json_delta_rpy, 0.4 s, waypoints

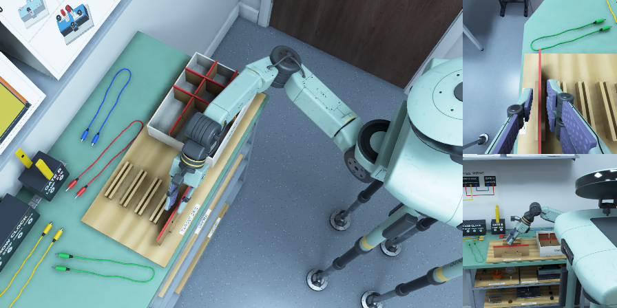R 658 338 122, 4 61 -79, 100 -7 0, 20. Base. Camera 414 674 1489, 11 -36 -93, -91 -41 5

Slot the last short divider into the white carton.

{"arm": {"position": {"x": -0.1, "y": 0.4, "z": -32.1}}, "base": {"forward": 0.0, "left": 0.2, "turn_left": 0.0}}
